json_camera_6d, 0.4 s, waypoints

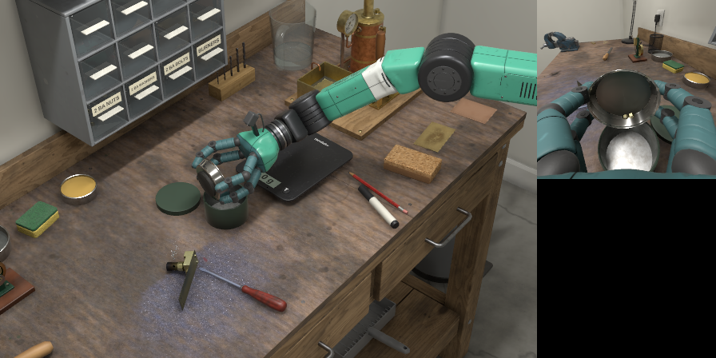R -113 2 1628, -80 55 -25, -56 -52 65, 71, tips 19 -47 146, 18 40 146, -18 40 146, -18 -45 147. Camera 1153, -3 -77 -64
{"arm": {"position": [-0.113, 0.002, 1.628], "rotation": [-0.225, -0.656, -0.721, -0.559, -0.519, 0.647], "gripper": 0.071, "thumb": [0.019, -0.047, 0.146], "index": [0.018, 0.040, 0.146], "middle": [-0.018, 0.040, 0.146], "ring": [-0.018, -0.045, 0.147]}}

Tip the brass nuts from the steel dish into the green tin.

{"arm": {"position": [-0.099, -0.004, 1.628], "rotation": [-0.014, -0.774, -0.633, -0.559, -0.519, 0.647], "gripper": 0.056, "thumb": [0.019, -0.041, 0.147], "index": [0.018, 0.026, 0.144], "middle": [-0.018, 0.027, 0.145], "ring": [-0.018, -0.029, 0.145]}}
